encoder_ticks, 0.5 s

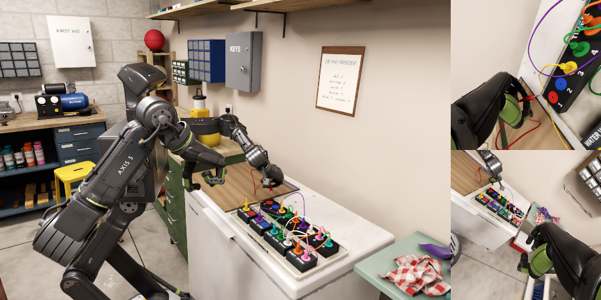R joints 126 95 -74 112 114 -101 -1, 294 -403 365, 0 0 -100, 87 49 0, 12, tips 17 28 106, 18 66 108, 7 43 74, -10 40 66, -21 39 60. L joints 91 16 -100 89 52 -102 77, 535 117 103, -13 45 -88, -97 -25 1, 1, tips 18 -34 106, 19 -56 108, 7 -45 63, -10 -42 56, -22 -41 51. Torso joints 428. Base. Camera 342 -1007 686, 0 94 -34, 100 0 0
3483,3123,1208,3327,3342,897,2032,12,17,28,106,18,66,108,7,43,74,-10,40,66,-21,39,60,3079,2231,906,3063,2641,883,2922,1,18,-34,106,19,-56,108,7,-45,63,-10,-42,56,-22,-41,51,428,0,0,2048

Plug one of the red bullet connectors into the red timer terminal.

3482,3126,1206,3329,3342,900,2030,12,17,28,106,18,66,108,7,43,74,-10,41,66,-21,39,60,3086,2216,814,3121,2549,920,2864,0,19,-41,103,20,-48,104,7,-45,63,-10,-42,56,-21,-41,51,430,0,0,2048
